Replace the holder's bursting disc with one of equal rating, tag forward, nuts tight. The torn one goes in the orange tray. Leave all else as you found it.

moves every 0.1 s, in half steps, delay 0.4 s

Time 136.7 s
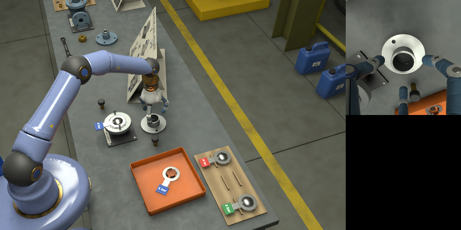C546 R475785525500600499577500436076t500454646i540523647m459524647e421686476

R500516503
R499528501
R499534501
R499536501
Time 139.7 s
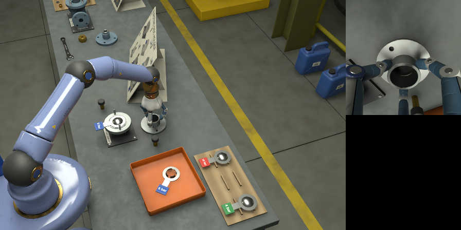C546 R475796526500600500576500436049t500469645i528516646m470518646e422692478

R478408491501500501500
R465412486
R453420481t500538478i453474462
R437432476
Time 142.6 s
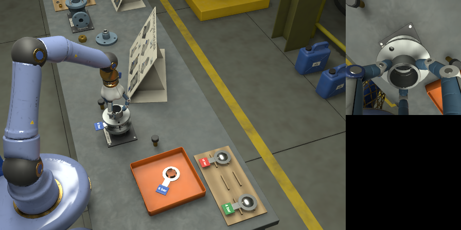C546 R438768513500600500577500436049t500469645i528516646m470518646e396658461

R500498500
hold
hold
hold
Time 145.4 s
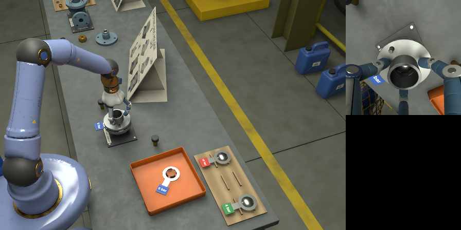C546 R437776513500600500577500436062t500462646i533520647m465521647e397662465

R501492499500486500500
R501484499500468500500
R500474500500442500500
R497466503500418500500
R495464513500402500500
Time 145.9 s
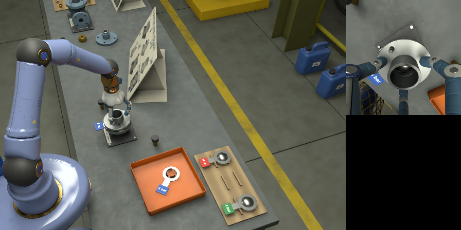C546 R437776513500600500577500437066t500459647i536521646m465521647e397662465

R489468524500392500500
R480478540500388500500
R472488553499388501500
R468502560499388501500
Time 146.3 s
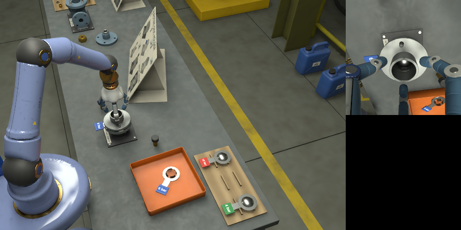C546 R437770513500600500598500481066t500459647i536521646m465521647e399659461

R465512559500388500500
R462520559501388501500
R461526558501388501500
R464534555500388500500
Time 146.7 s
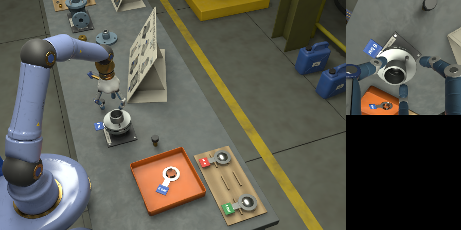C546 R432766523500600500581500559066t500459647i536521646m465521647e402659460

R464536552500388500500e511542536
R466538548501388501500e510542534
R464538544501388501500e513544532
R469534540500396500500
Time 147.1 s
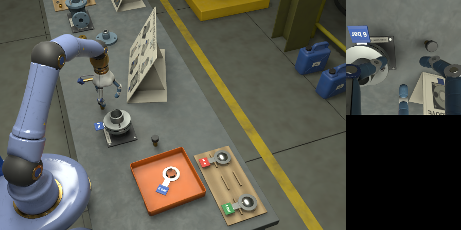C546 R424771535500600500510500599066t500459647i536521646m465521647e406665466

R475530534500408500500
R482522525501432501500
R488514514501456501500
R494506505501478499500
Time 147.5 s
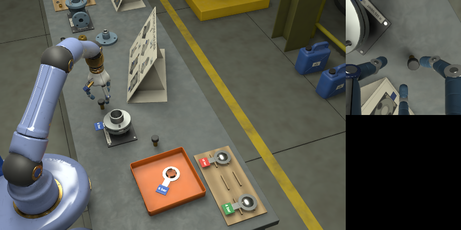C546 R416779545500600500434500575066t500459647i536521646m465521647e409675474

R497502503
hold
hold
R500504500t500503500i498499500m502498500
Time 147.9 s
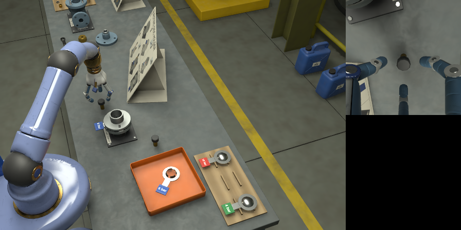C546 R413783550500600500408500539066t500459647i536521646m465521647e411682478

R500512500t500505500i496498500m504497500
R500522500t500505500m504497500
R500530500t500505500i496497500m504497500
R500530500t500505500i496497500m504498500
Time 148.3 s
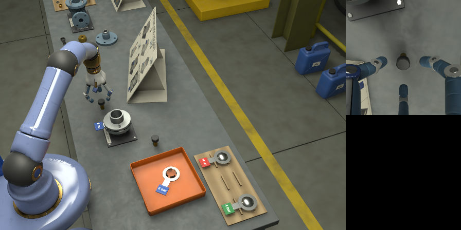C546 R413784550500600500407500538066t500459647i536521646m465521647e411682478

R500526500i496498500m504498500
R501518499t500511497i487493496m513493496
R501510499t500501500i498499500m501499500
Rt500498501
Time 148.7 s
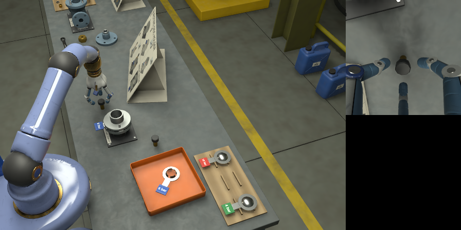C546 R413789550500600500407500538055t500466647i531518647m469517647e411684479

R500500500
hold
Rt500499500
Rt500504500i498499500m502499500
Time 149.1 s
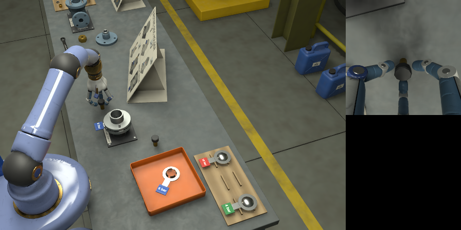C546 R413792550500600500407500538040t500472646i524514645m476514645e411687480

Rt500506500i496498500m504498500
Rt500506500m504498500
Rt500506500i496498500m504498500
Rt500506500i496498500m504498500
Rt500506500i496498500m504498500
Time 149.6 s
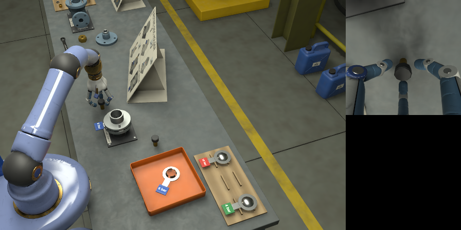C546 R413792550500600500407500538042t500472647i525515646m474515647e411687481

Rt500506500i496497500m504498500
Rt500501500i496497500m504497500
Rt500504498i496497498m505497498
Rt500511494i488493493m513492493
